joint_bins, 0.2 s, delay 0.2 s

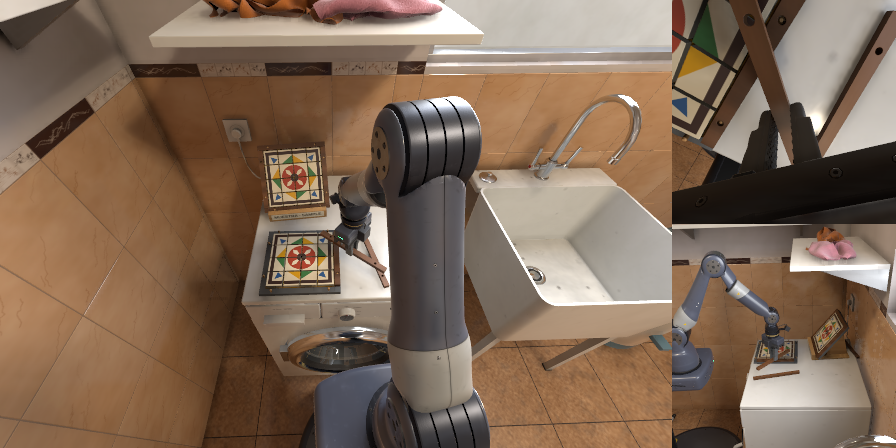R joints -6 40 94 0 46 -40, 491 46 65, 0 0 -100, 72 -69 0, 15. Torso joints 538. Base. Camera 19 145 711, 66 -7 -75, -11 -99 0

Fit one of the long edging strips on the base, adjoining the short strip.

103 124 135 130 125 111 21 128 128 128 128
